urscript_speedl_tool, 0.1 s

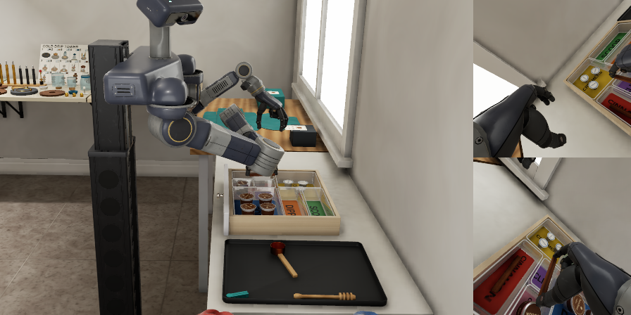R 105 658 1743, 0 100 0, 99 0 14, 59, tips 15 -4 125, 15 96 126, 6 45 63, -10 42 56, -22 41 51. L 143 549 1950, 0 100 0, -97 0 24, 70, tips 15 -4 124, 24 -89 126, 6 -89 125, -10 -40 66, -21 -39 60. Base. Camera 1531, 1 33 94, 100 -2 0

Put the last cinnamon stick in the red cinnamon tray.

speedl(in_tool([0.149, -0.056, 0.026, 0.00, 0.00, 0.00]), a=5) # right
rq_move(138) # right
set_thumb([0.000, 0.000, 0.000]) # right
set_index([0.000, 0.000, 0.000]) # right
set_middle([0.000, 0.000, 0.000]) # right
set_ring([0.000, 0.000, 0.000]) # right
set_little([0.000, 0.000, 0.000]) # right
speedl(in_tool([0.000, 0.000, 0.000, 0.00, 0.00, 0.00]), a=5) # left
rq_move(67) # left
set_thumb([0.000, 0.000, 0.000]) # left
set_index([0.000, 0.000, 0.000]) # left
set_middle([0.000, 0.000, 0.000]) # left
set_ring([0.000, 0.000, 0.000]) # left
set_little([0.000, 0.000, 0.000]) # left
set_base([0.000, 0.000, 0.00])
